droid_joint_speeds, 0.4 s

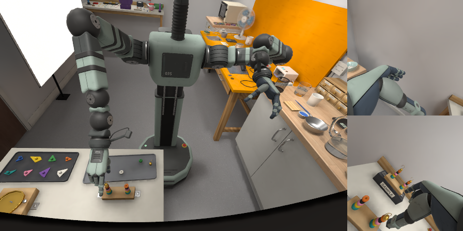R joints 133 22 9 103 8 19 -20, 609 -258 142, 21 0 -98, 98 -1 21, 50, tips 13 -3 105, 13 82 106, 6 37 62, -8 34 55. L joints 135 80 85 144 76 19 43, 456 260 351, 60 -61 -52, -68 -73 8, 81, tips 13 10 103, 18 -89 104, 3 -89 105, -11 -90 102. Torso joints 774. Base. Camera 861 -95 682, -72 11 -68, 7 99 9

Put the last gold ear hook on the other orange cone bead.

[-0.02, -0.18, 0.14, 0.38, 0.23, 0.24, 0.31, 0.58, 0.000, 0.030, -0.002, 0.000, -0.031, -0.002, 0.000, 0.000, 0.000, 0.000, 0.000, 0.000, 0.00, 0.00, 0.00, 0.00, 0.00, 0.00, 0.00, 0.00, 0.000, 0.000, 0.000, 0.000, 0.000, 0.000, 0.000, 0.000, 0.000, 0.000, 0.000, 0.000, 0.000, 0.000, 0.000, 0.000]
